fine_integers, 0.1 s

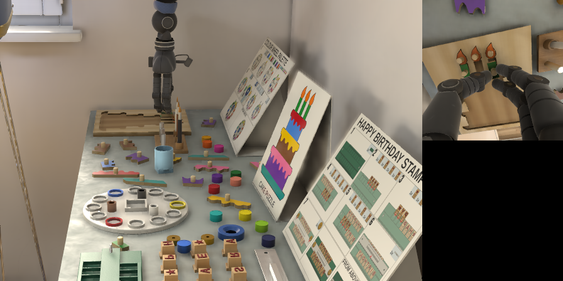R 607 234 69, 0 -1 -100, -35 -94 1, 2, tips 0 -12 177, 15 15 179, -15 10 177. Camera 292 -1866 648, 21 93 -31, 98 -21 2
60733,23393,6857,30802,-5632,50,163,0,-1191,17666,1517,1487,17877,-1517,958,17735

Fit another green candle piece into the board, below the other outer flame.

60762,23464,6224,30276,-5998,102,37,0,-910,17551,1517,1138,17770,-1517,969,17731
